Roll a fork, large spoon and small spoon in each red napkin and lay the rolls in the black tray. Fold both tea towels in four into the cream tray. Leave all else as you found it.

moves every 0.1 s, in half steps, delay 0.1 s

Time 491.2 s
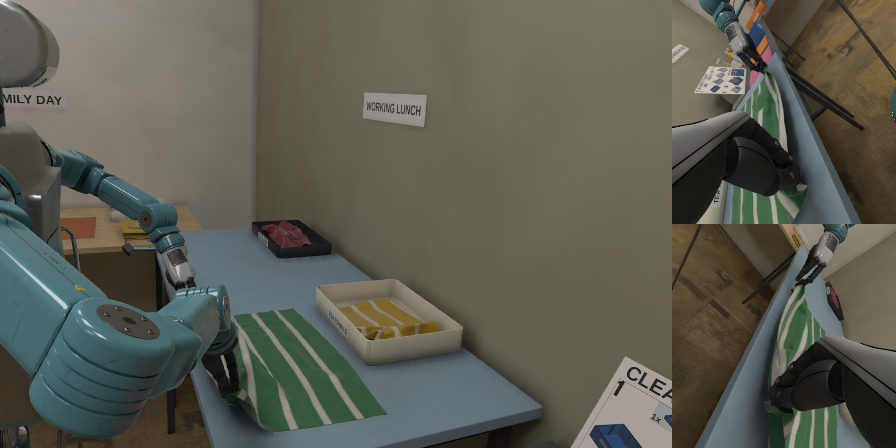C514 R461623447522597503485500599000t513544625i521548625m504554625e455558353 L422623531518597513440500580000t514461625i521455624m503451625e341554579

R488520493501500503500 L485520494
L491510496499500502500
R498502499 L496504498
R500500500
hold
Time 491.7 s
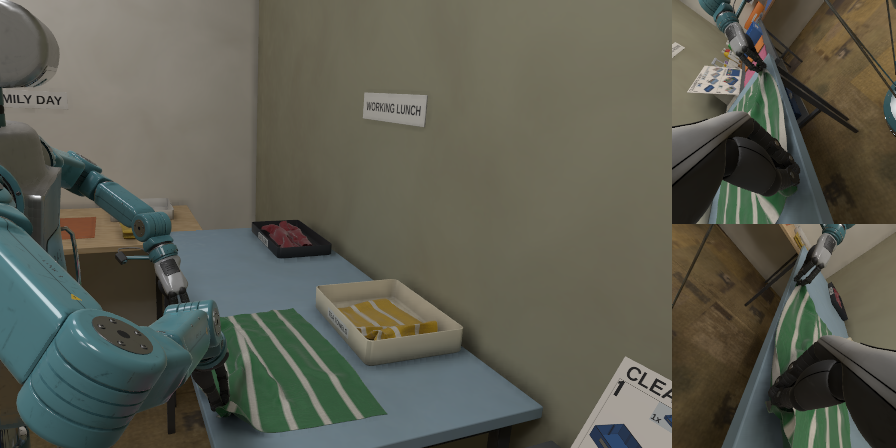C514 R459626446521598503485500599000t513544625i521548625m504554625e454559352 L419626530516598512441500580000t514461625i521455624m503451625e341555579

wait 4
L501498498
hold
hold
hold
R494500498 L493502497
R487502495 L483502493
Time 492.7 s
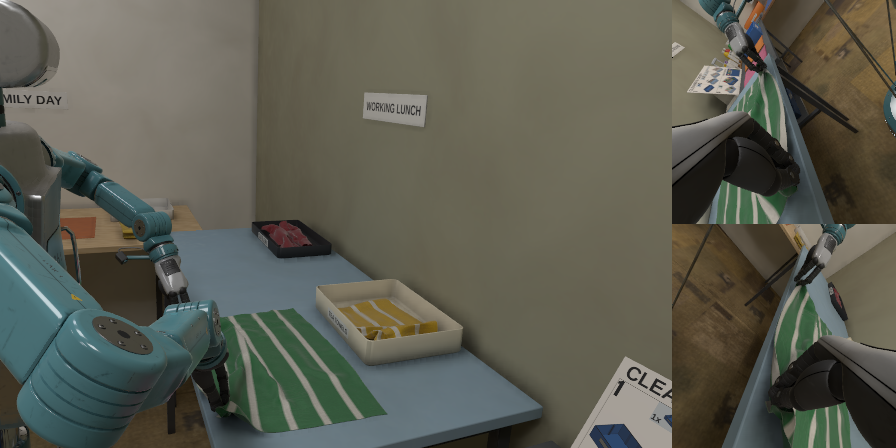C514 R459626446521598503485500599000t513544625i521548625m504554625e454559352 L419626529516598512441500580000t514461625i521455624m503451625e340554579

R478504491 L471502490
R470504488 L464504487
R469502487 L461504484
R468504489 L463504485
R474504489 L469504487
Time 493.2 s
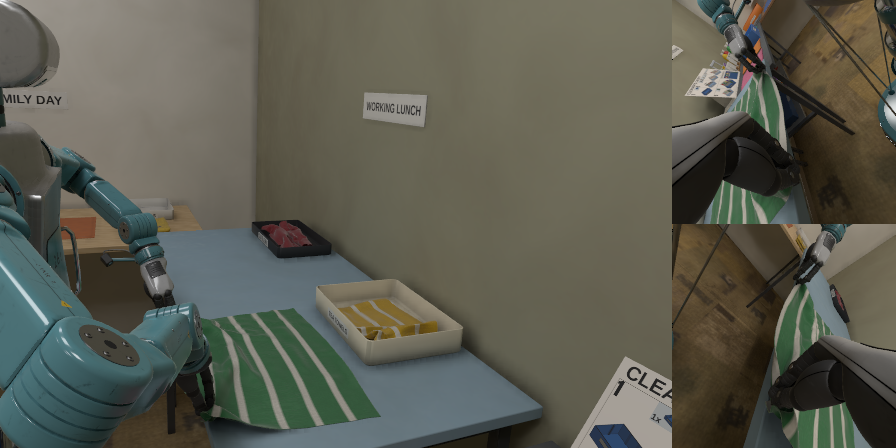C514 R451627443521598504485500599000t513544625i521548625m504554625e451560349 L410627526517598513441500580000t514461625i521455624m503451625e335552579

R481502492 L478502491
R491500496 L489500495
L496500498
hold
hold
hold
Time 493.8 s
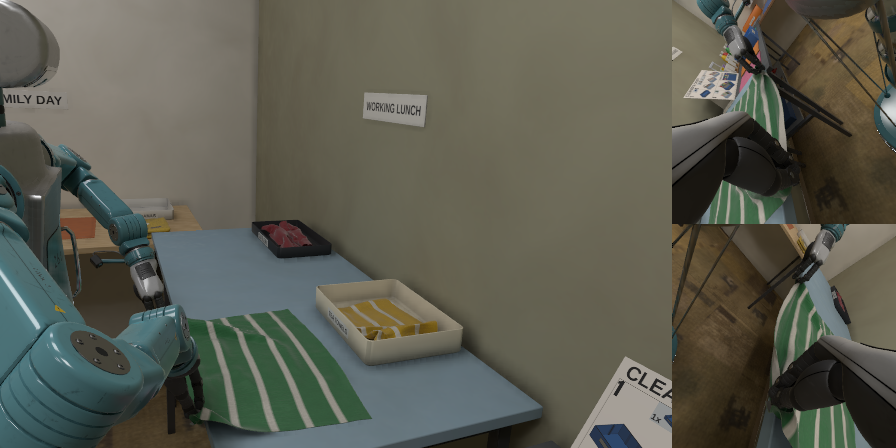C514 R449627442521598503485500599000t513544625i521548625m504554625e450560348 L407627524516598512441500580000t514461625i521455624m503451625e334551578

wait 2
R501500498t505524490i498486493m501494497 L499500502t503477490i498511494m501506496
R502498494t503504497i500503500m500505499 L498498506t502494496i500495500m501493499
R504496491t503483500i500521501m500516500 L495496511t501515500i500476503m501478501
R505494487t502475500i500526501m500516500 L495494513t500523500i500473501m501476500
R505494487t501473500i500521500m500518501 L497494514t500526501i499476501m500478500
R505496487t500484499i500512499m500510500 L497496512t500513500m500490499
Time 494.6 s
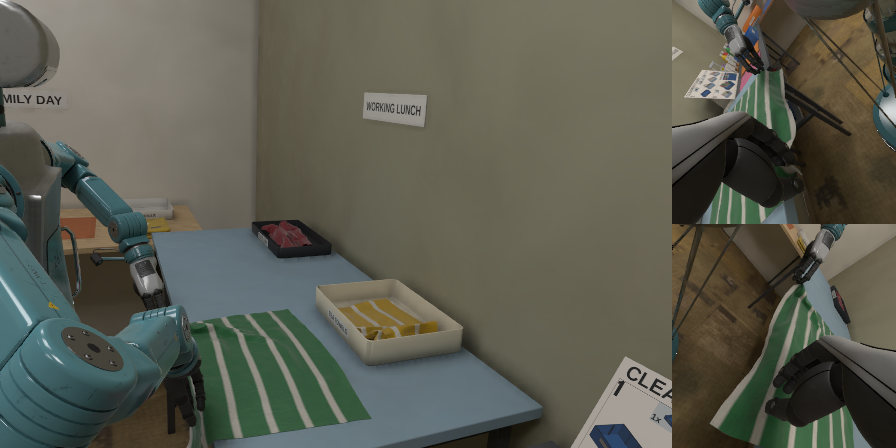C514 R450626440521598503485500599026t515527625i522569626m504569625e449559346 L406626526516598512441500580030t515475624i522432626m504429625e332549579

R505496489m500505500 L495496511t500504500m500497500
R503496493t500499500 L497498507
L498498504
hold
hold
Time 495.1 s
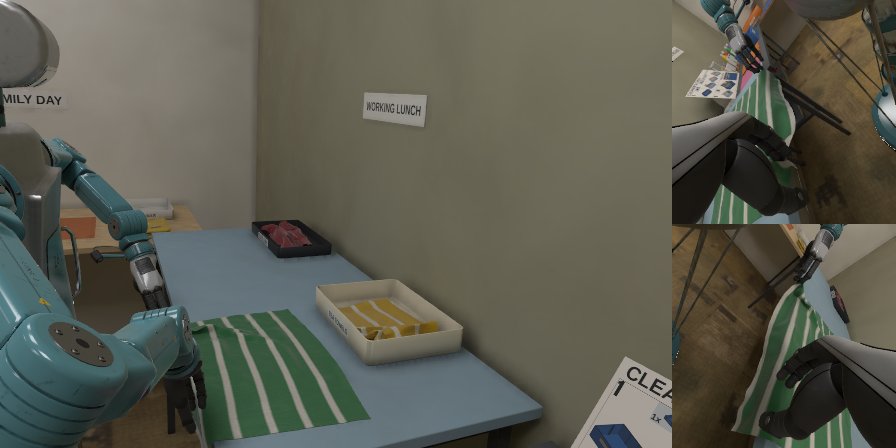C514 R451626438521598503485500599044t515517624i522576625m504576625e448557344 L405626529516598512441500580045t515483624i521424626m504423625e331547579

hold
R504488500499504502500 L505488504500496500500
R512474498499510502500 L511476511497490501500
R520462499498514504500 L515462515497486503500
R523456501500518504500 L521454517497482503500
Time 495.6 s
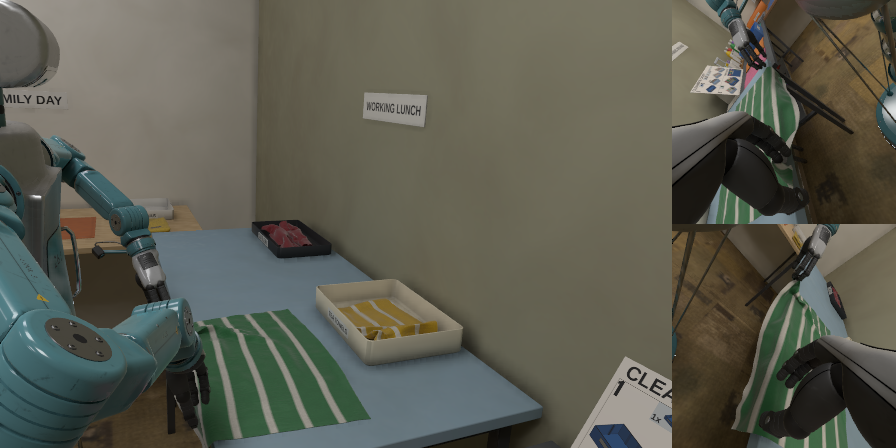C514 R452622438520598502490500599044t515518624i522576625m504576625e448556344 L406622530515598512437500578045t515483624i521424626m504423625e330546579

R529460503502526505500 L529458518497474503500
R530470506502532505500 L535470519495470502500
R529478508502532505500 L537480515493468501500
R527484509505532504500 L535484514494466500500
R527486509505534504500 L533486514494466500500
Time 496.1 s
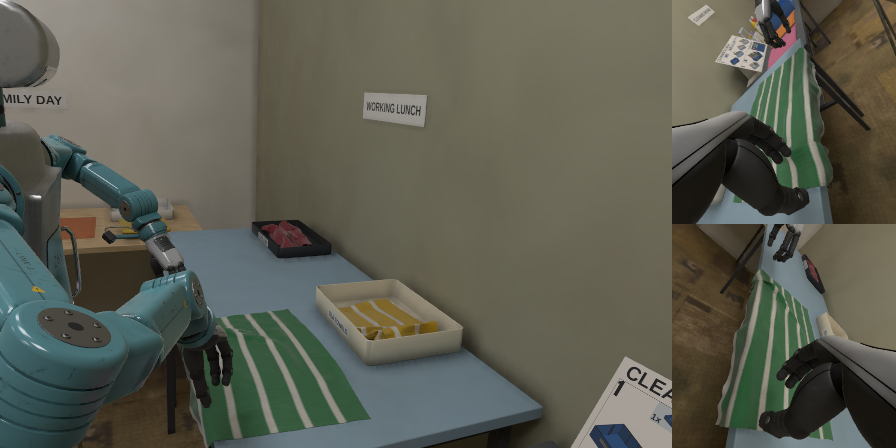C514 R460613439515599500518498598044t515518624i522576625m504576625e449554344 L415613535510599511418502557045t515483624i521424626m504423625e332545579

R525488508505534504500 L531486513496468500500
R523490507503532503500e511504511 L530488512496468500500
R523492507503532503500e512504513 L530492512494466500500
R522492509505532504500 L530494512494466500500e521512502
R523494507505532504500 L528494511494468498500e521508502
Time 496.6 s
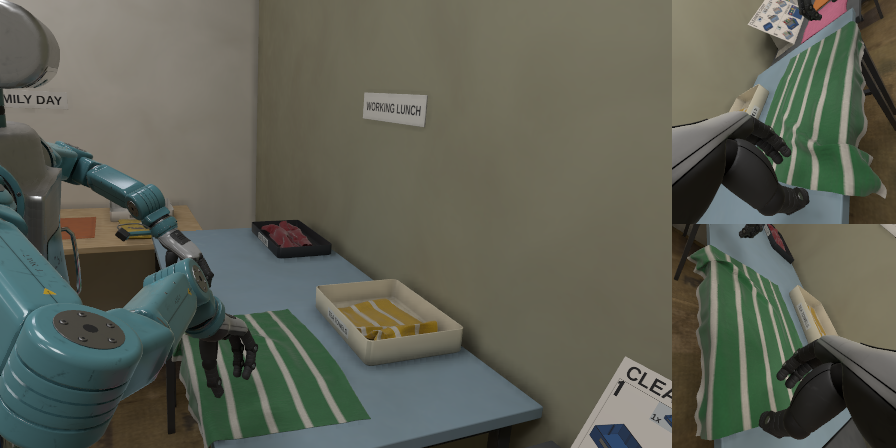C514 R466611442510599499547496588044t515518624i522576625m504576625e451556347 L423611538507599508404504529045t515483624i521424626m504423625e337549580

R521496507505532504500 L528494511494468498500
R521498507503534503500 L528498511494468500500
R523498507503534503500 L528500511495466502500
R525502508503532503500 L528502511495466502500
R525506508502532505500 L529504510495468502500
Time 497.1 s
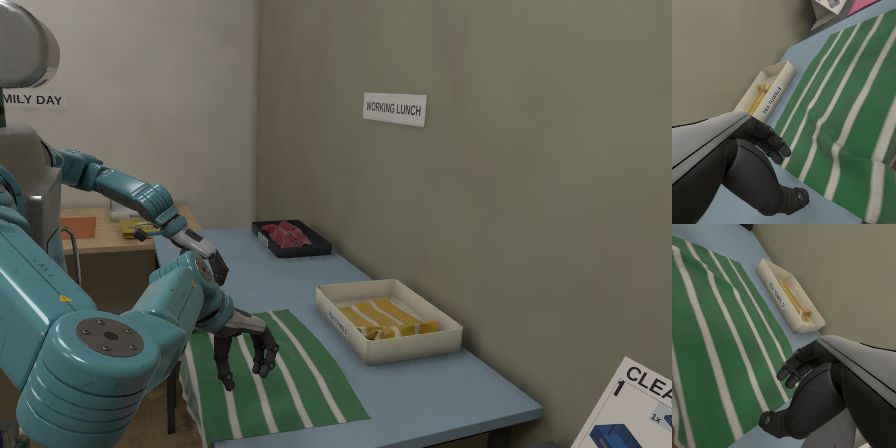C514 R472610443506600500571495570044t515518624i522576625m504576625e454560352 L431610541505600504400505499045t515483624i521424626m504423625e343553579

R523510507500532504500 L527510507497468503500
R523516507500532504500 L528516505497468503500
R523518507500532504500 L529518503497468503500
R519518506500528504500 L525518502497472503500
R516516504500524504500 L521516502497476503500
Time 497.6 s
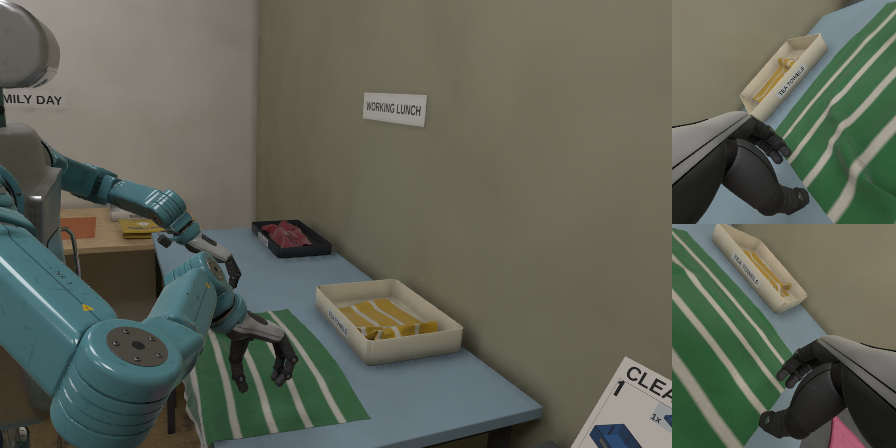C514 R478614445502600500588499547044t515518624i522576625m504576625e456565360 L438614542501600501404501471045t515483624i521424626m504423625e353562577

R512514503501518503500 L514514502497482501500
R509510504502512501500 L511510500500488500500
R506506502500506500500 L504506500500494500500
hold
hold
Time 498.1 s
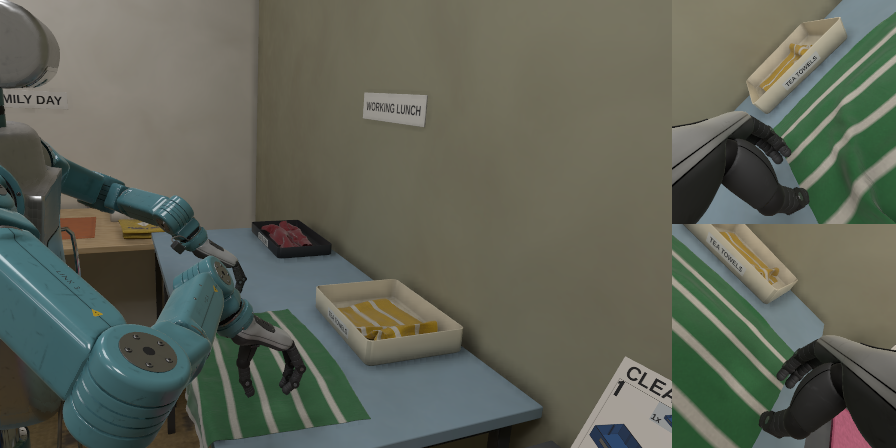C514 R480616446500600500592500538044t515518624i522576625m504576625e457567362 L440616542500600500408500462045t515483624i521424626m504423625e357565576

R498498499500500500500
hold
hold
R500510500 L500508500
R500520500 L501518503
R501530498e498504499 L501530503
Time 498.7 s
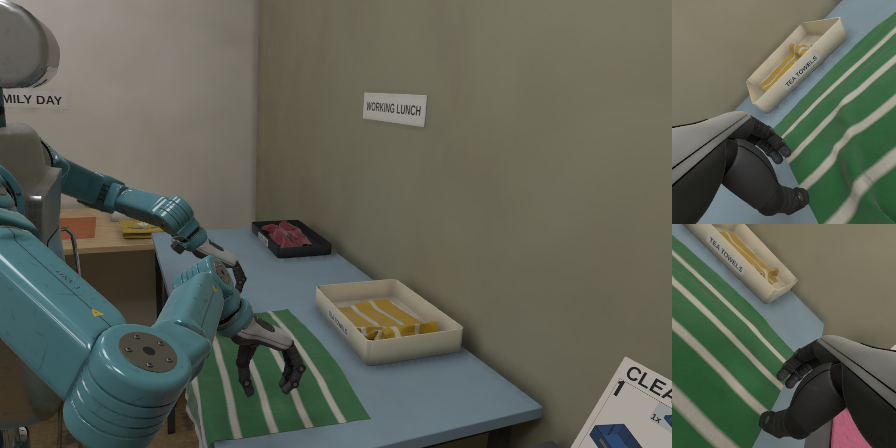C514 R480617446500600500592500538044t515518624i522576625m504576625e456567362 L440617542500600500408500462045t515483624i521424626m504423625e357565576

R501538498 L501538503
R503542499 L501544503
R501540498 L501542503
R501534498 L500534500
R501524498 L500524500
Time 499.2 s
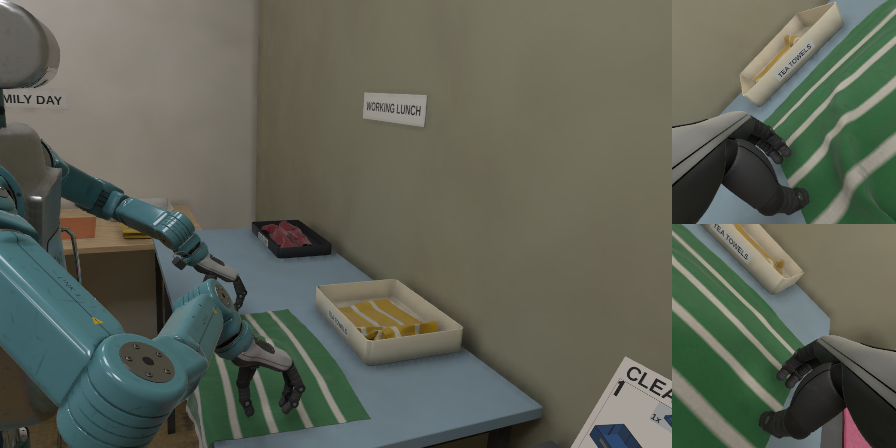C514 R480627445500600500592500538044t515518624i522576625m504576625e455571363 L440627543500600500408500462045t515483624i521424626m504423625e356570574

R500514500 L500512500
hold
hold
hold
L500502500
R500504500 L500506500
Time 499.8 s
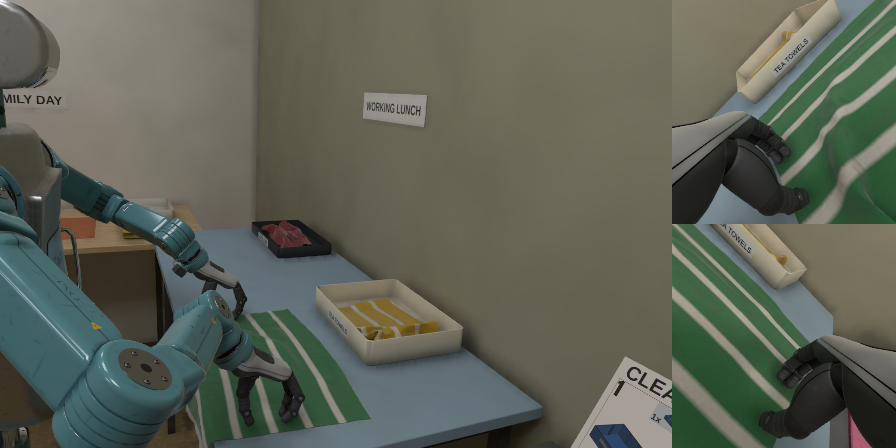C514 R480630445500600500592500538044t515518624i522576625m504576625e454572363 L440629543500600500408500462045t515483624i521424626m504423625e356570573

R500508500 L500510500
R500512500 L500510500
R500510500 L500508500
R498512499 L500510500
Li501500499
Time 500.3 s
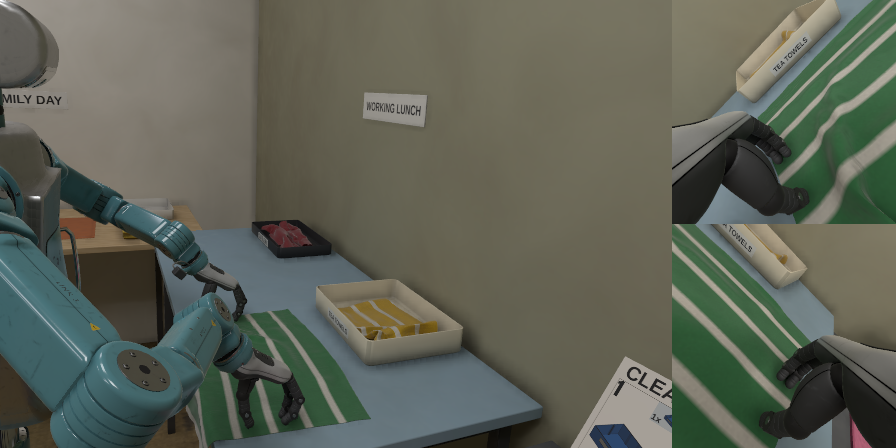C514 R480631446500600500592500538044t515517624i522576625m504576625e454572363 L441631543501600500408501462045t515483624i521424626m504424625e356571573

R501512498 Lt500499500
hold
Rm500501501
Lt500498500
Rt500503501i499498501m500498501 Lt500497500i500502500m500502500
Rt500505500i500496500m500496500 Lt500495500i500504500m500504500
R499510497i500496500m500495500
Rt500506500i500494500m500495500 Lt500495500i500503500m500504500
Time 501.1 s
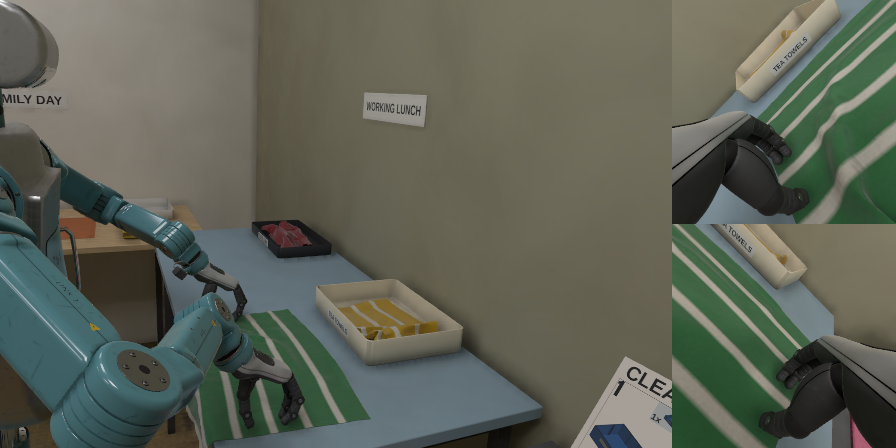C514 R480631446500600500592500538041t515518625i521574625m504573625e454572363 L440631543500600500408500462041t515482624i522427625m504426625e356571573

Rm500496500 Li500504500m500504500
Rt500505500i500495500m500496500 Lt501496500
R501508498t500506500i500494500m500496500 Lt501496500i500503500m500504500
Ri500494500m500496500 Lt501495500i500503501m500504501
Rt500506500i500495500m500496500 Li500503501
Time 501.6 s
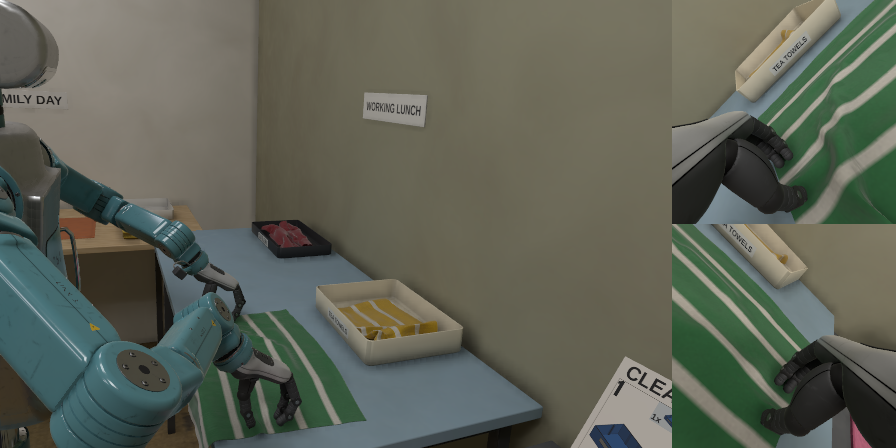C514 R480631445500600500592500538031t515521625i521567625m504567625e454572363 L440631543500600500408500462034t514480624i522431625m504431625e356571573

R500510500t501506500i500494500m500496501 Lt501495500i500504500m500504500
Rt501507500i500494500m500496501 Lt500495500i500506500m500505500
Rt501507500i500494500m500495500 Lt500495500i500506500m500505500
R501510498t501507499i500493499m500494499 Lt500495500i500505500m500505500
Rt500502499i500493499m500493499 Lt500495500i500506500m500505500
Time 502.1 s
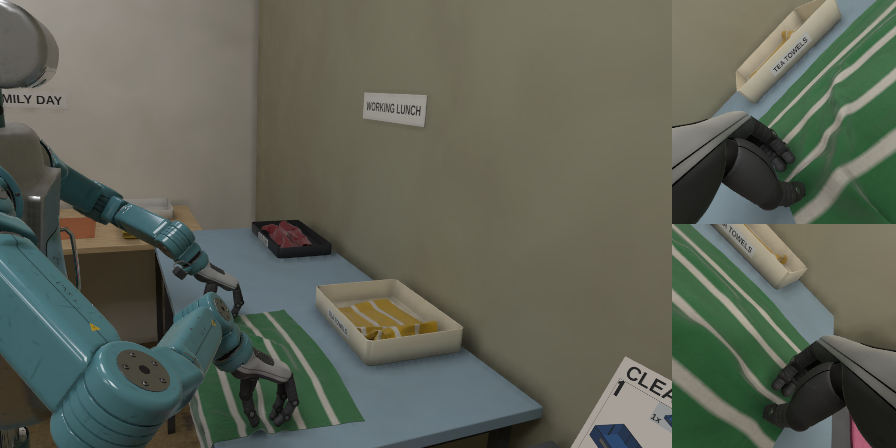C514 R480630446500600500592500538017t515527625i521558626m504561626e454572363 L441631543501600500408501462021t515474624i521438626m504438625e356571573

Ri500494500m500494500 Lt500495500i500506500m500505500
Ri500496500m500495500 Lt500495500i500506500m500505500
Ri500495499m500495500 Lt500495500i500506500m500505500
Ri500495499m500495500 Lt500494500i500506500m500505500
Rm500495500 Lt501493500i500507499m500505500
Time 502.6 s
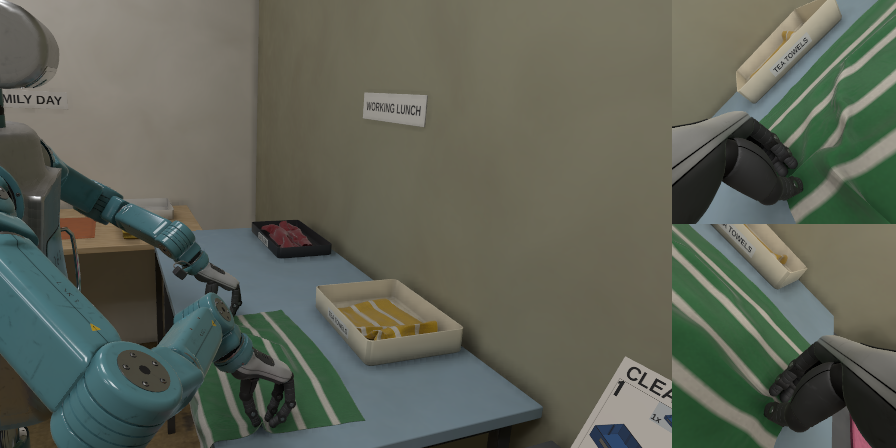C514 R480631446500600500592500538007t515529624i521549625m504552625e454572363 L441631543501600500408501462009t515469625i522445626m504445626e356571573

R500510500m500495500 Lt500493500i500507498m500505500
Rt500506499i499498499m500499499 Lt501497499m500505500
Rt502517496i499492497m500497498 L498510499t501495499i499503499
Rt503526491i498486493m501494496 Lt501485496i498509497m500503498
Rt503526490i498485492m501493496 Lt502475492i497515494m500505496
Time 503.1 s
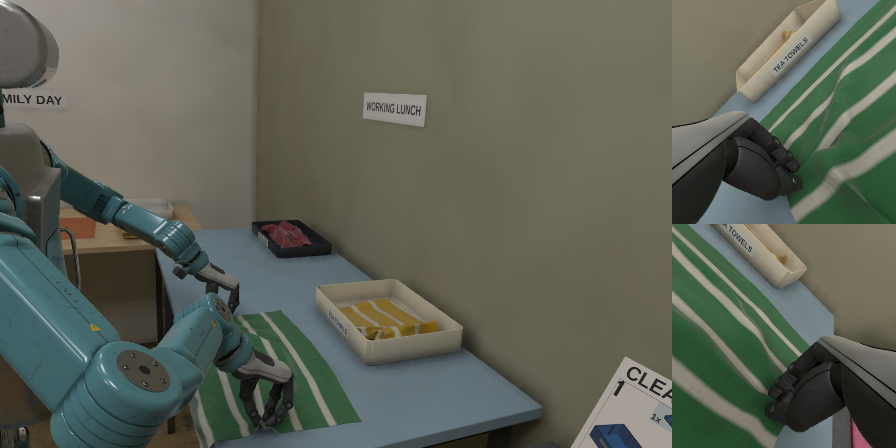C514 R480631446500600500592500538001t515531624i521547624m504548624e454572363 L441631543501600500408501462003t515467625i522449626m504450626e356571573

R501510498t503526490i497484492m501492496 Lt503469487i497520491m500508495
Lt505470487
L499508502
Rt503526490
Rt503527490m499492496 L500508500m502507497
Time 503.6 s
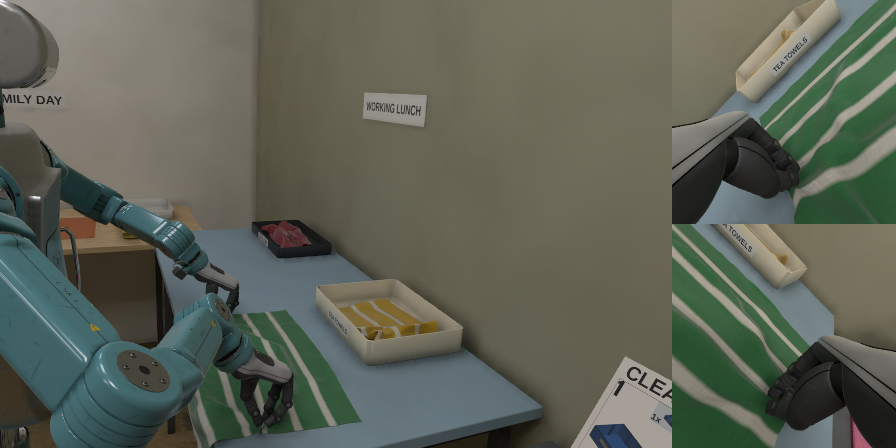C514 R480631446500600500592500538000t515532624i522546624m505547624e454572363 L440631543501600500408501462000t514461624i522452625m503452624e356571573

L500510500
hold
Rt503528490
hold
Rm503492496
hold
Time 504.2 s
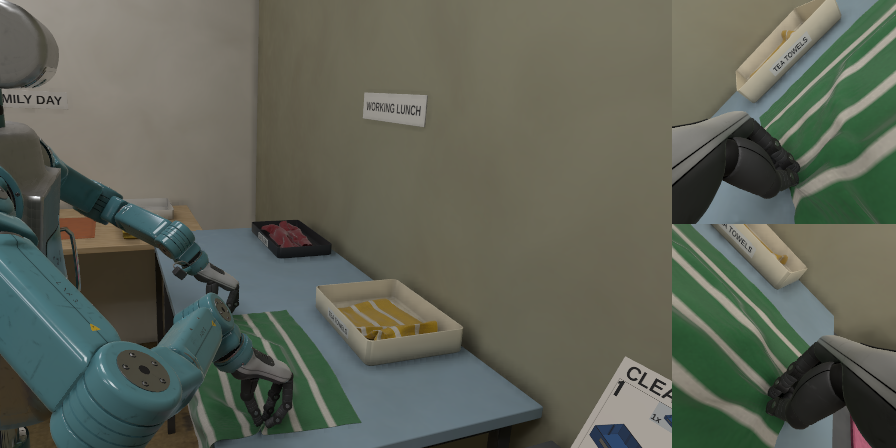C514 R480631446500600500592500538000t515533624i522547624m502547624e454572363 L441631543501600500408501462000t514461624i522452625m505452624e356571573

hold
R498508499t503528489
hold
R500510500
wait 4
R501500498 L500502500
R503490499 L500492500
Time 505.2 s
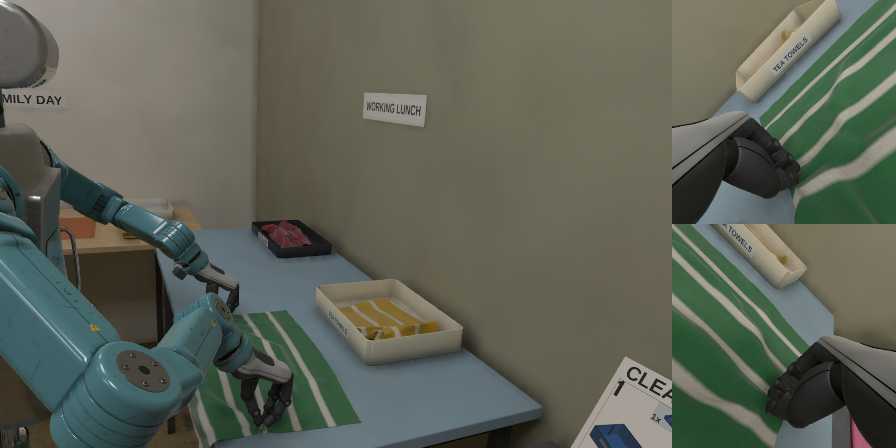C514 R480631446500600500592500538000t515533624i522547624m508546625e454572363 L441631543501600500408501462000t514461624i522452625m505452624e356571573

R504476500 L502476501
R504464500 L501462503
R506458500500500500500 L503458503499500502500
R506460500 L504460502
R504468500 L504466502
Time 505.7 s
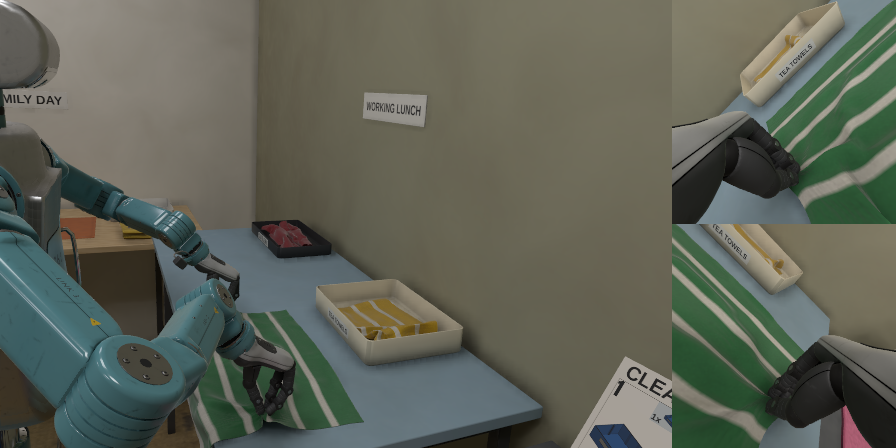C514 R481624445500600500592500538000t515533624i522546624m507546625e455570362 L441624544500600500408500462000t514460624i522453625m505452625e356568574

R504476500 L502476501
R502488501 L501486503
R502496501
hold
L500502500
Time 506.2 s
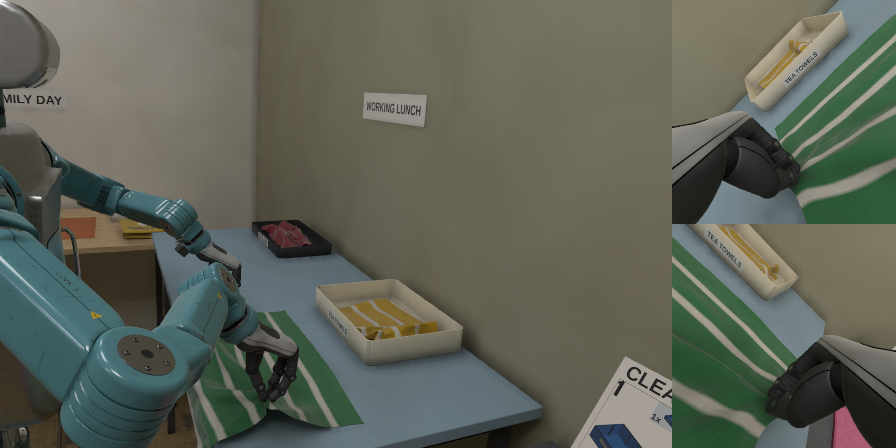C514 R482619445500600500592500538000t515533624i522546624m507546625e456568362 L441618544499600499408499462000t514460624i522453625m505452625e357566575

hold
hold
hold
hold
L500498500
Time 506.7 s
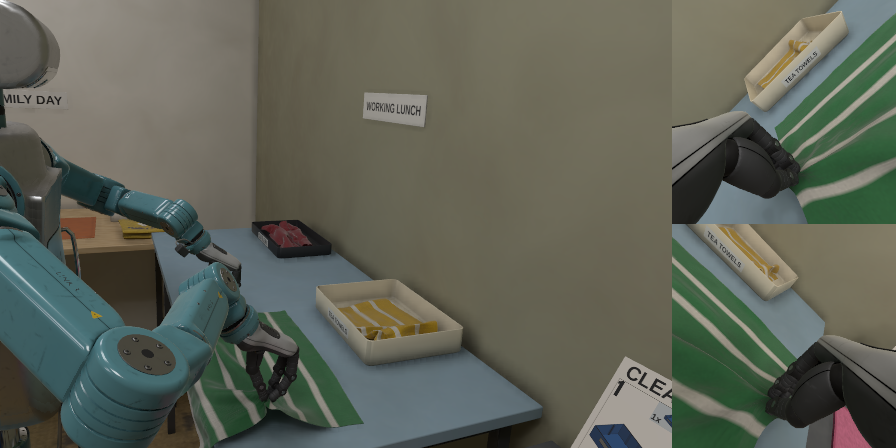C514 R482619445500600500592500538000t515533624i522546624m507546625e456568362 L441619544499600499408499462000t514460624i522453625m505452625e357566575

R500492500 L500492500
R500484500 L500484500501500498500
R503474499501500498500 L502474501502498496500
R504464500502500494500 L503466503502498494500
R508454501502500494500e508478497 L505456504502500494500
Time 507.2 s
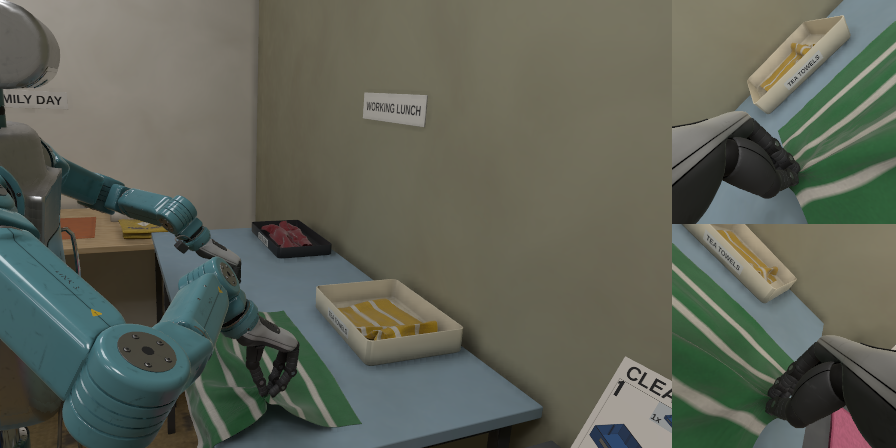C514 R482615445500600500592500538000t515533624i522546624m507546625e457567362 L442615544501600500408501461000t514460624i522453625m505452625e357565575

R510448502502500494500e511474500 L507448505504500495500
R514446503503500493500 L510444506505500493500
R516446504503500493500 L513446505503500493500
R517446507503500493500 L515446506503500493500
R517446507502500494500 L517446507503500493500
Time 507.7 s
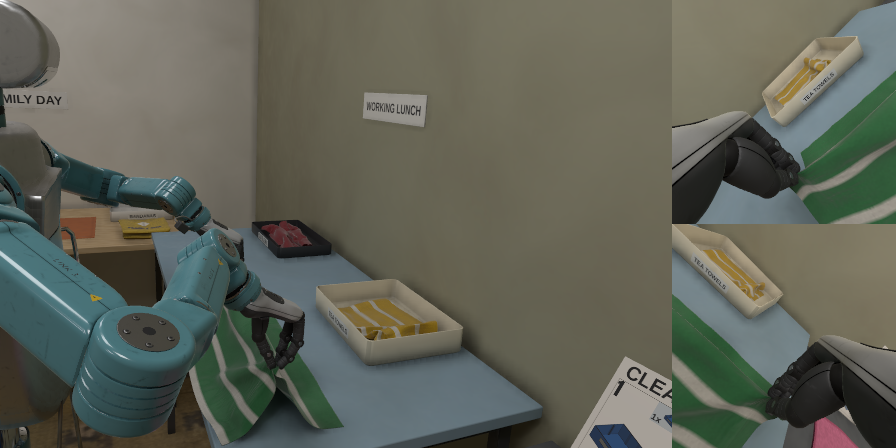C514 R485602446507600503592493538000t515533624i522546624m507546625e459561362 L444602546507600503408507461000t514460624i522453625m505452625e358561577

R520448508502500494500 L520446508502500494500e515478506
R522450509502500494500 L522448509502500494500
R524450510502500494500 L524450510502500494500
R528450511502500494500 L526452511502500494500
R530454512502500494500 L530454512502500494500
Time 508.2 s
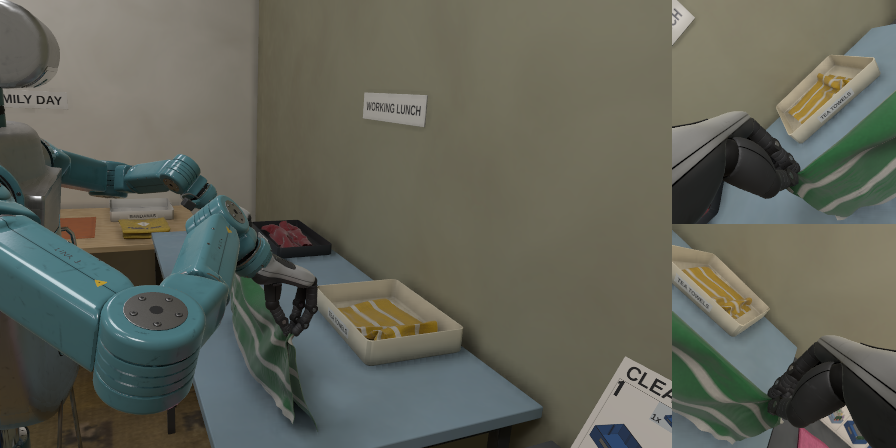C514 R491587449512599505592487538000t513534624i522545624m507546625e462556365 L450587548513599505409514462000t514460624i522453625m505452625e363556578

R533456514502500494500 L533456514502500494500
R535460514502500494500e513478516 L537460515502500494500
R539464516503500493500 L539464516503500493500
R544472518503500493500 L544472518503500493500
R548480520502500494500 L548480520502500494500
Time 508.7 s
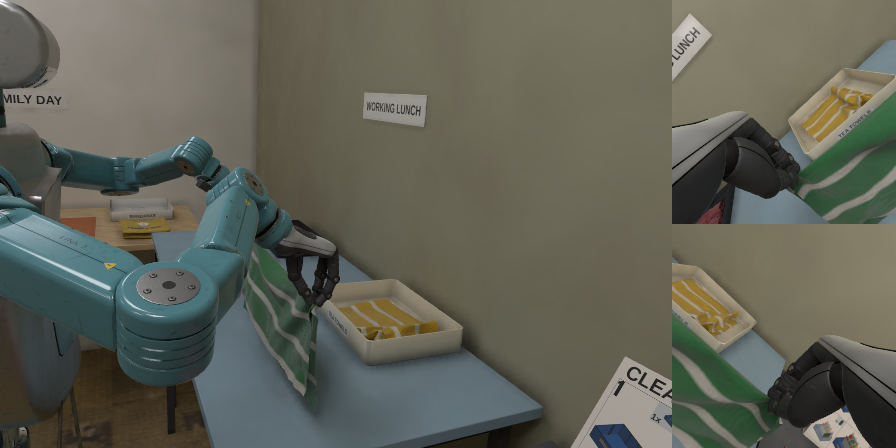C514 R500577452517598507591482538000t513534624i522545624m507546625e465552368 L459577552517598507409519462000t513460624i522453625m505452625e368555577

R552486521502500496500 L550486520502500496500
R552490521502500496500 L552490521502500496500
R552492521502500496500 L551492523502500496500
R550494520 L552494521502500496500
R544496518502500496500 L544496518
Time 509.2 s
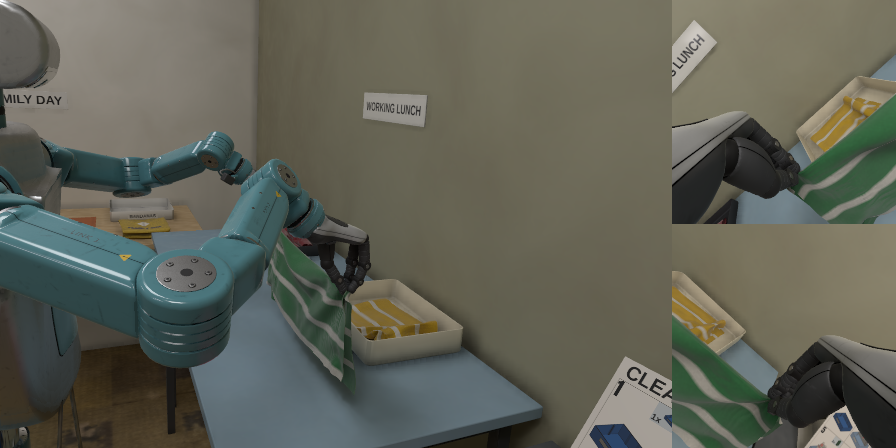C514 R515573459520598509590478537000t513534624i522545624m507546625e468551376 L473573558521597509410522462000t513460624i522453625m505452625e379554574

R539498516 L537498515
R529498510 L528498511501500498500e516492493
R519498508 L520498508
R509500504
L502502501501500498500
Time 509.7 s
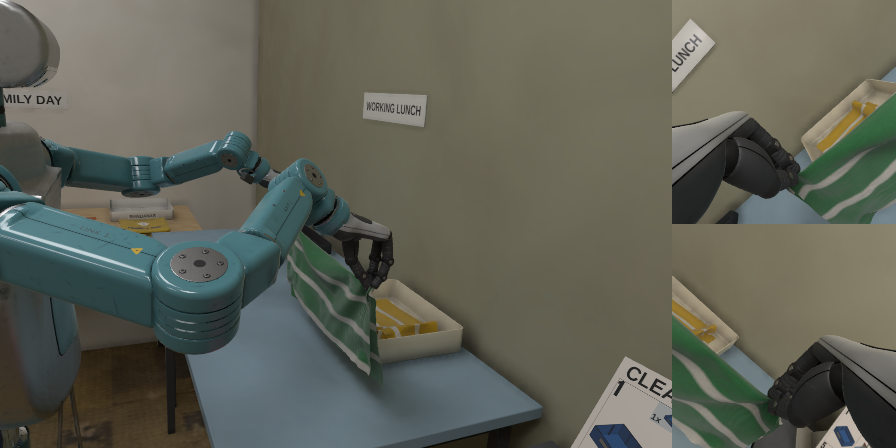C514 R523573462522597509590477537000t513534624i522545624m507546625e469550380 L481572561522597509410524463000t513460624i522453625m505452625e383553572

hold
L500500500
R500500500
hold
hold
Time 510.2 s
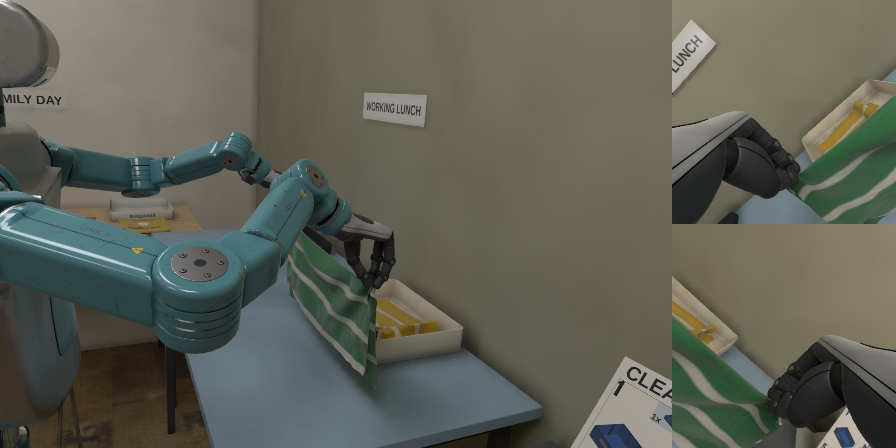C514 R523573462522597509590476537000t513534624i522545624m507546625e469550380 L482573561523597509410524463000t513460624i522453625m505452625e383553572

hold
hold
hold
hold
hold
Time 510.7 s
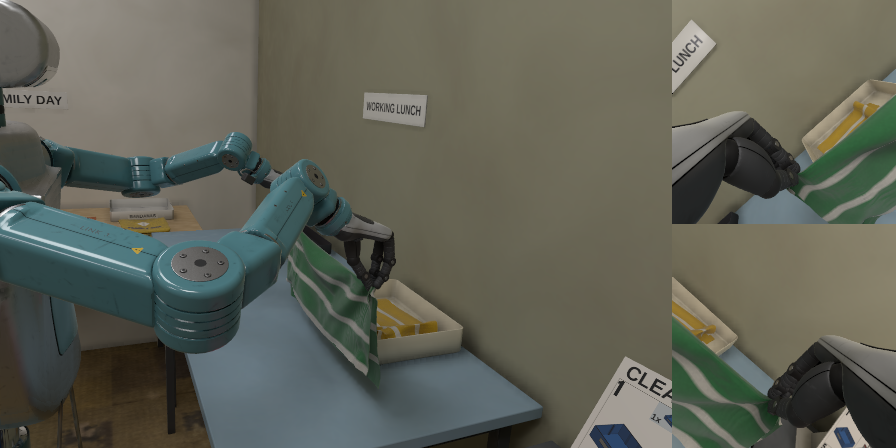C514 R523573462522597509590476537000t513534624i522545624m507546625e469550380 L482573561523597509410524463000t513460624i522453625m505452625e383553572

hold
hold
hold
hold
hold
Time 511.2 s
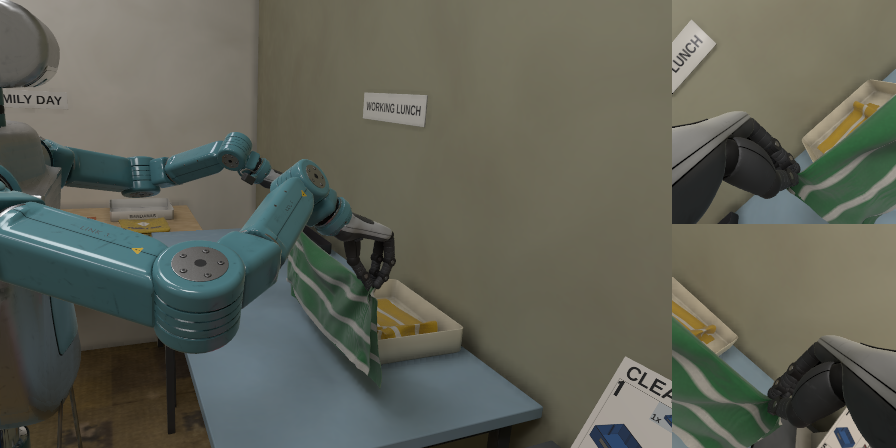C514 R523573462522597509590476537000t513534624i522545624m507546625e469550380 L482573561523597509410524463000t513460624i522453625m505452625e383553572

hold
hold
hold
R491498501500498500500 L491498501499502502500
R481498499499496502500 L480498501
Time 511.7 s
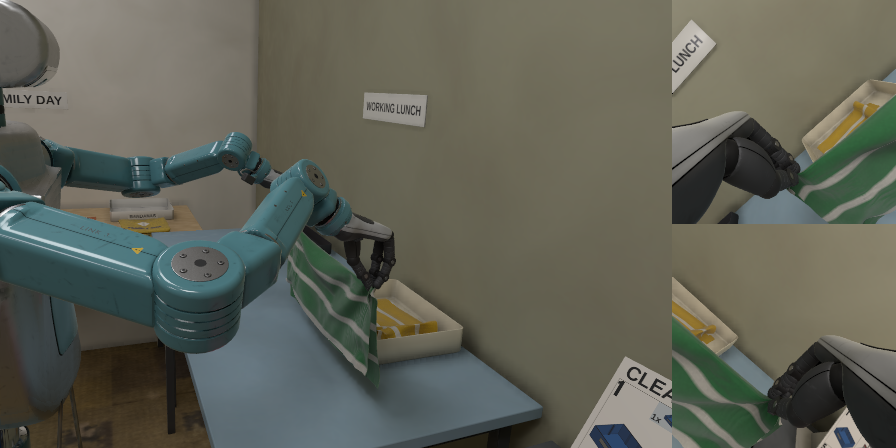C514 R523573462522597509590476537000t513534624i522545624m507546625e469550380 L481573561522597509410524463000t513460624i522453625m505452625e383553572

R470496499498494504500 L470496500498504504500
R461496499497494503500 L461496499498508504500
R451496499496492505500e499492487 L451496499498510506500
R440496499497490507500e498490484 L440496499498510506500
R436496498497488507500 L436496498499512508500
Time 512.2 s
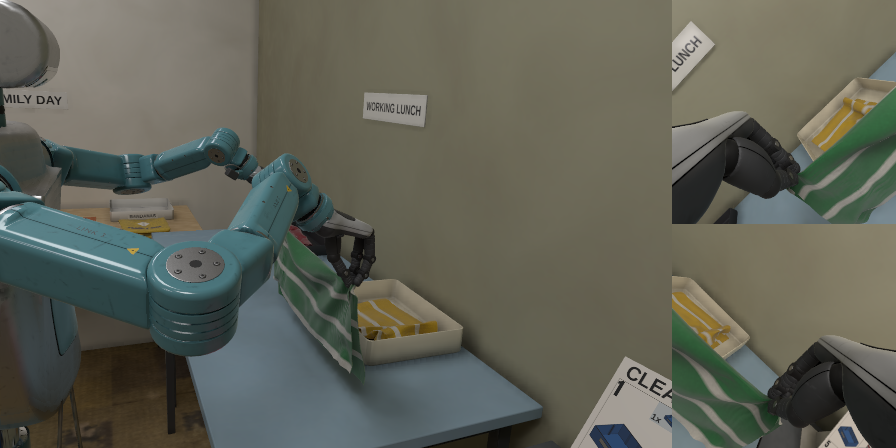C514 R511572462517598508588481544000t513534624i522545624m507546625e468549377 L470572561519598506407520469000t513460624i522453625m505452625e373552576

R436498498498488506500 L436498498499512508500
R438500498497488507500 L438500498497512507500
R439500496497490507500 L438500498497510507500
R437500496495492507500 L437500496497508507500
R437502496495496507500 L435502495499504508500
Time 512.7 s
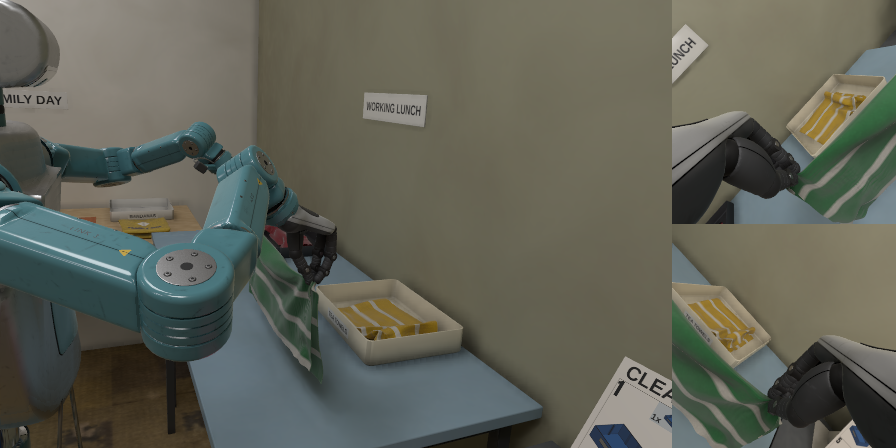C514 R494572461511599507584487553000t513534624i522545624m507546625e467549374 L453571560513599503403514478000t513460624i522453625m505451625e358549580

R437502496495498507500 L437504496499502508500
R437506496497500507500 L439506496497500507500
R438508494497500507500e502496505 L440510495497500507500
R440510495495500507500 L440510493499500508500
R448510494495500507500 L447510493499500508500
